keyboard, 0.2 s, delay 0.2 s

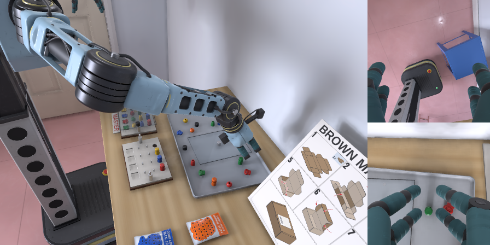R 205 587 565, 47 87 17, 34 0 -94, 19, tips 19 -18 131, 19 17 131, -19 18 131, -19 -18 131. L -463 413 1332, 0 100 0, 100 0 7, 112, tips 19 66 131, 19 -66 131, -19 -66 131, -19 66 131. Base. Camera 660, 1 65 76, 100 -1 0

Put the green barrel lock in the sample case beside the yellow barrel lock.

R> f13 l1 z3
